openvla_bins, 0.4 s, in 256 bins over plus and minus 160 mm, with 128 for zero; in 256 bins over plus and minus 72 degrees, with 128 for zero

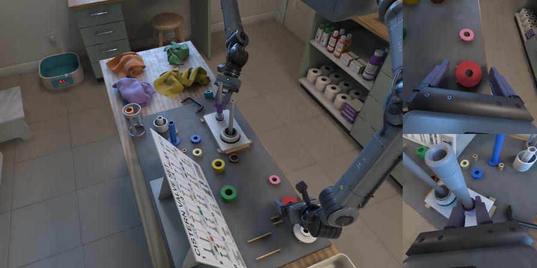R 75 -116 1220, -34 94 7, -87 -34 35, 26. L 297 225 986, -11 -5 99, 98 -15 10, 87. Base. Camera 1697, -2 -68 -73

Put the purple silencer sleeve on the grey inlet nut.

129 138 138 128 128 128 178 128 128 128 128 128 128 130 128 128 128
